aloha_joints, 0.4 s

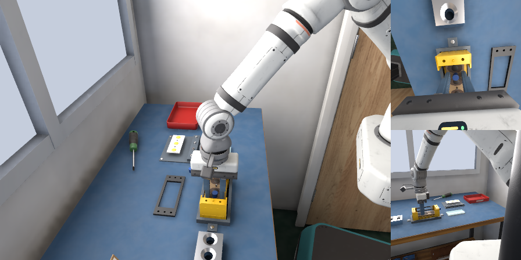R joints -39 45 94 0 42 -67, 509 367 843, 0 -1 -100, 96 29 -1, 26. Torso joints 493. Camera 318 852 1371, 38 -76 -54, -90 -43 -3
[-0.686, 0.784, 1.638, -0.002, 0.725, -1.173, 0.24, 0.493]

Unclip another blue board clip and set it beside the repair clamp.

[-0.686, 0.785, 1.639, -0.002, 0.725, -1.172, 0.00, 0.493]
